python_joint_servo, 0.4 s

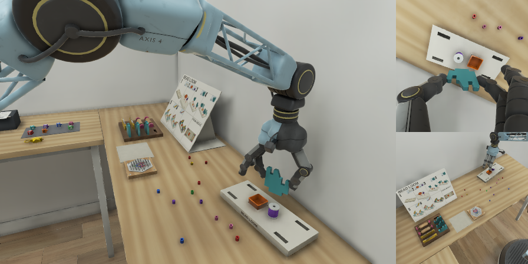R joints 46 53 42 71 145 -64 74, 832 -328 138, 7 0 -100, -23 97 -1, 63, tips 0 -45 176, 30 95 176, 0 42 178, -30 98 175. Torso joints 457. Base. Camera 283 -665 529, 56 73 -40, 80 -61 2
arm.servo_j([0.803, 0.929, 0.739, 1.241, 2.528, -1.124, 1.292])
arm.gripper.move(0.063)
arm.move_thumb(0.000, -0.045, 0.176)
arm.move_index(0.030, 0.095, 0.176)
arm.move_middle(0.000, 0.042, 0.178)
arm.move_ring(-0.030, 0.098, 0.175)
torso.move(0.457)
base.move(0.000, 0.000, 0.000)

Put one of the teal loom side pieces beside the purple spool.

arm.servo_j([0.843, 1.033, 0.726, 1.101, 2.498, -1.128, 1.489])
arm.gripper.move(0.048)
arm.move_thumb(0.000, -0.021, 0.171)
arm.move_index(0.030, 0.094, 0.176)
arm.move_middle(0.000, 0.006, 0.168)
arm.move_ring(-0.030, 0.099, 0.175)
